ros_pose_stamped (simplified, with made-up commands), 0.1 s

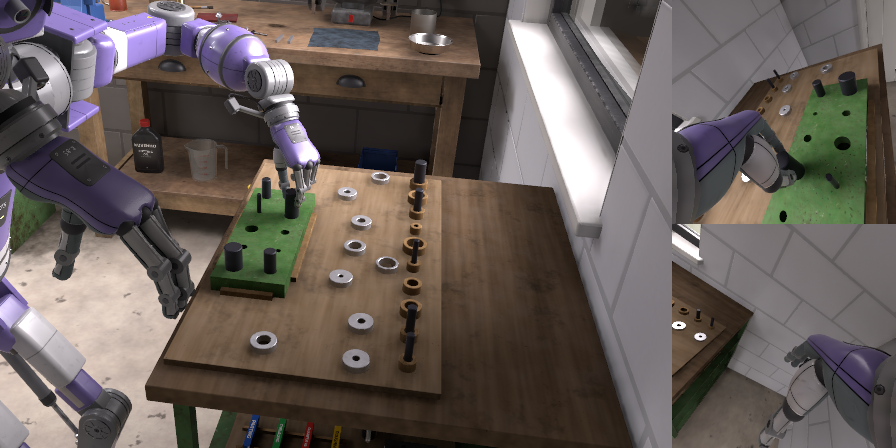R 457 -337 325, 0 0 -100, 100 0 0, 96, tips 15 -12 123, 21 106 124, 4 106 125, -13 107 122. L 440 287 80, 0 -2 -100, -77 64 -1, 11, tips 15 -29 124, 15 -65 125, 6 -45 62, -10 -43 55. Base. Camera 742 -783 690, -17 84 -51, 97 22 4
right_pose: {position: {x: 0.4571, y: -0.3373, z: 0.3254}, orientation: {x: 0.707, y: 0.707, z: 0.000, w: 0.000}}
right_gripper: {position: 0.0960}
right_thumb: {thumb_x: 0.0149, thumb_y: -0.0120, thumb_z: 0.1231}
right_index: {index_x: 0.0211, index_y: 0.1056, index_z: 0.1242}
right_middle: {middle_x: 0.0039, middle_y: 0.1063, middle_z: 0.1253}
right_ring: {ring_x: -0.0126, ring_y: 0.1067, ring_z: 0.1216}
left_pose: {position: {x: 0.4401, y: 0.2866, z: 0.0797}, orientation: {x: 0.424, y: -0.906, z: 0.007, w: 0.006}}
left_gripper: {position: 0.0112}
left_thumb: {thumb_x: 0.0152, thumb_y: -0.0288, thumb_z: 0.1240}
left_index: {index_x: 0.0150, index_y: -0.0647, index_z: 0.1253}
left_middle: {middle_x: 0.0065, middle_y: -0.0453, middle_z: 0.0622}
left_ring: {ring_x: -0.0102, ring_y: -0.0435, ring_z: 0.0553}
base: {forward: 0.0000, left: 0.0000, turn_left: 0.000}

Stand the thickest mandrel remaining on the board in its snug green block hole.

right_pose: {position: {x: 0.4571, y: -0.3373, z: 0.3253}, orientation: {x: 0.707, y: 0.707, z: 0.000, w: 0.000}}
left_pose: {position: {x: 0.4401, y: 0.2866, z: 0.0677}, orientation: {x: 0.424, y: -0.906, z: 0.008, w: 0.006}}
left_gripper: {position: 0.0114}
left_thumb: {thumb_x: 0.0152, thumb_y: -0.0278, thumb_z: 0.1240}
left_index: {index_x: 0.0150, index_y: -0.0657, index_z: 0.1253}
left_middle: {middle_x: 0.0065, middle_y: -0.0454, middle_z: 0.0621}
